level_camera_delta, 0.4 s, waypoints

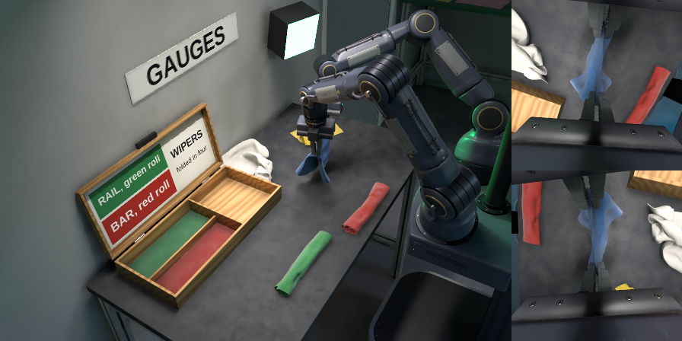R 168 903 1345, -3 99 -12, -95 1 32, 4. L 134 904 1243, 4 99 12, 95 0 -31, 6. Base. Camera 1068, -4 62 79, 100 7 0

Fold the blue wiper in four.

R461497456501516501496 L446498462500516501501 B500500500
